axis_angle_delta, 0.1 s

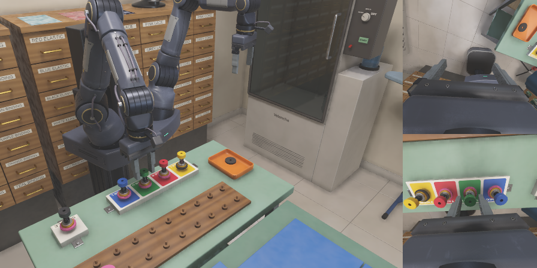R 403 -314 74, 0 0 -100, -23 -97 0, 40. L 443 213 259, 0 0 -100, 0 -100 0, 110. Base. Camera 928 -832 624, -46 73 -50, 84 54 1

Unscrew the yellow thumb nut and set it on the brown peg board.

right position: 0.0 0.1 1.5; rotation: 0.07 0.17 0.98 0.3
left position: 0.0 0.0 0.0; rotation: 0.74 -0.68 -0.01 0.1
base: 0.0 0.0 0.0
